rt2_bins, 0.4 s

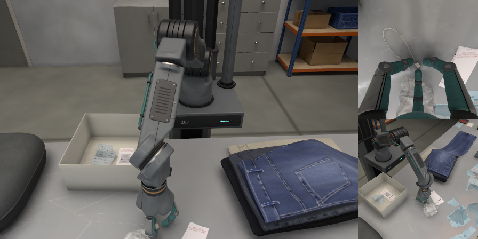R 649 -156 15, 0 0 -100, 77 64 0, 24, tips 0 -20 146, 17 10 147, -18 10 147. Camera 1075 -115 664, -81 4 -58, 4 100 0

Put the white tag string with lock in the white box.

0 128 128 128 128 128 128 227 128 131 128 125 126 128 132 126 128
